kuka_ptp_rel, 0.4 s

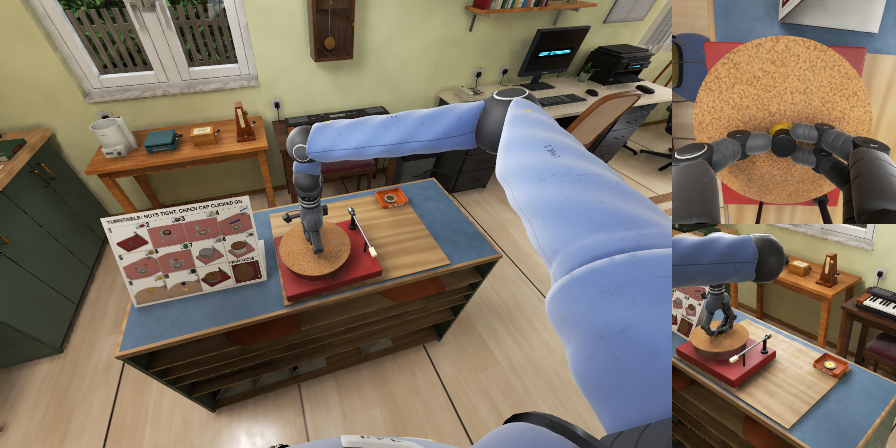R joints 87 21 -102 99 -78 -5 158, 727 -9 983, 0 0 -100, 99 16 0, 20, tips 0 -25 158, 15 16 160, -15 19 161. Torso joints 863. Base. Head -7 46. Camera 139 -14 1679, 69 -8 -72, -12 -99 0

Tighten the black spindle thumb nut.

PTP_REL {A1 2.57, A2 -0.36, A3 -3.30, A4 0.55, A5 2.81, A6 1.81, A7 -14.84}
GRIP(27.7)
SET_thumb({thumb_x 0.0, thumb_y -8.6, thumb_z 2.0})
SET_index({index_x 0.0, index_y 7.7, index_z 1.5})
SET_middle({middle_x 0.0, middle_y 8.7, middle_z 2.1})
SET_torso({t1 -2.6})
